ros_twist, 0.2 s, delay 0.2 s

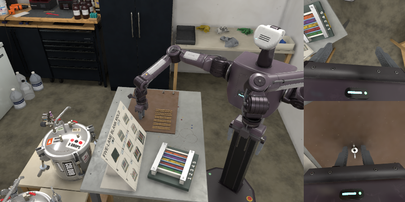R 352 -603 26, 0 0 -100, -95 -31 0, 32. L 512 122 403, 0 0 -100, 0 100 0, 110. Base. Camera 1259 277 1162, -59 -51 -62, -65 76 -1

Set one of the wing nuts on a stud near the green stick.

right_twist: {linear: {x: 0.003, y: -0.003, z: -0.001}, angular: {x: 0.01, y: 0.01, z: 0.00}}
right_gripper: {position: 0.000}
left_twist: {linear: {x: -0.002, y: 0.000, z: 0.001}, angular: {x: 0.00, y: 0.00, z: 0.00}}
left_gripper: {position: 0.110}
cmd_vel: {linear: {x: 0.000, y: 0.000}, angular: {z: 0.00}}
